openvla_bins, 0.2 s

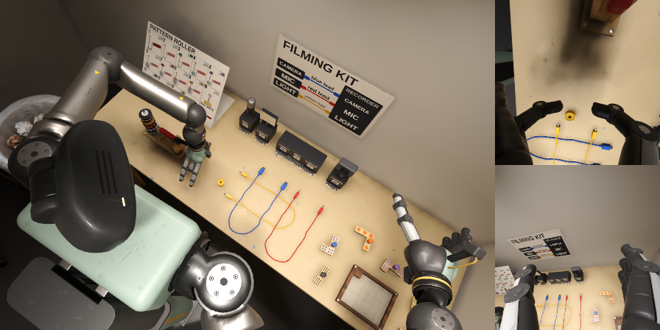R 379 116 641, 38 -60 70, 84 54 2, 126, tips 0 -75 145, 23 74 147, 0 74 147, -23 74 147. L -188 -14 1221, -5 40 92, 47 -80 37, 39, tips 0 29 129, 23 -102 129, 0 -28 131, -23 -103 129. Base. Camera 1217, 4 -39 -92

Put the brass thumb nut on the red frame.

128 128 128 128 128 128 255 128 128 128 128 128 128 128 128 128 128 128 128 157 157 138 129 113 92 80 128 128 128 128 128 128 128 128 128 128 128 128 128 128 128
